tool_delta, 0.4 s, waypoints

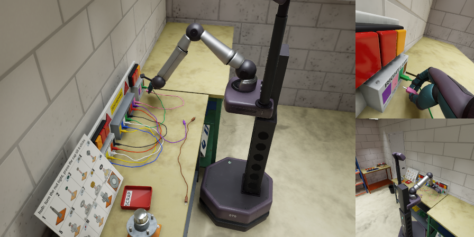R -183 1155 1754, -40 90 20, 18 -14 97, 7, tips 15 35 123, 23 57 125, 6 58 124, -11 43 56, -22 42 51. Base. Camera 2070, 0 62 78, 100 0 0

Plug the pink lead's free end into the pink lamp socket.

R505500500499490501493t503524491i498486495m499489495r500499500l500500500 B500500500
